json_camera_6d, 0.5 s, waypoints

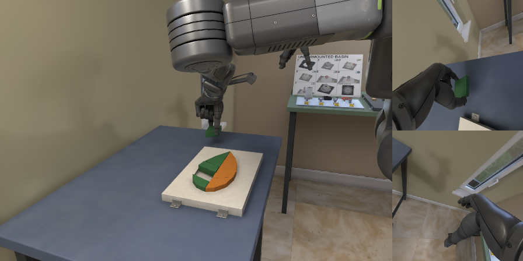R 403 -260 1108, 3 94 33, -76 -19 62, 96, tips 15 -12 123, 21 106 124, 4 106 125, -13 107 122, -28 104 102. L 56 -11 887, 2 93 36, 21 35 -91, 30, tips 15 -15 124, 15 -76 125, 6 -43 68, -10 -40 61, -21 -39 55. Camera 1201, -3 -94 -33
{"right": {"position": [0.403, -0.260, 1.108], "rotation": [-0.648, 0.269, -0.713, -0.761, -0.192, 0.619], "gripper": 0.096, "thumb": [0.015, -0.012, 0.123], "index": [0.021, 0.106, 0.124], "middle": [0.004, 0.106, 0.125], "ring": [-0.013, 0.107, 0.122], "little": [-0.028, 0.104, 0.102]}, "left": {"position": [0.056, -0.011, 0.887], "rotation": [0.978, -0.092, 0.189, 0.210, 0.346, -0.915], "gripper": 0.030, "thumb": [0.015, -0.015, 0.124], "index": [0.015, -0.076, 0.125], "middle": [0.006, -0.043, 0.068], "ring": [-0.010, -0.040, 0.061], "little": [-0.021, -0.039, 0.055]}}

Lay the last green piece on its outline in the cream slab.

{"right": {"position": [0.403, -0.260, 1.108], "rotation": [-0.648, 0.270, -0.712, -0.761, -0.193, 0.619], "gripper": 0.096, "thumb": [0.015, -0.012, 0.123], "index": [0.021, 0.106, 0.124], "middle": [0.004, 0.106, 0.125], "ring": [-0.013, 0.107, 0.122], "little": [-0.028, 0.104, 0.102]}, "left": {"position": [0.048, -0.009, 0.834], "rotation": [0.977, 0.040, -0.209, -0.208, 0.382, -0.900], "gripper": 0.015, "thumb": [0.016, -0.025, 0.123], "index": [0.016, -0.067, 0.124], "middle": [0.006, -0.044, 0.064], "ring": [-0.010, -0.042, 0.056], "little": [-0.021, -0.040, 0.052]}}
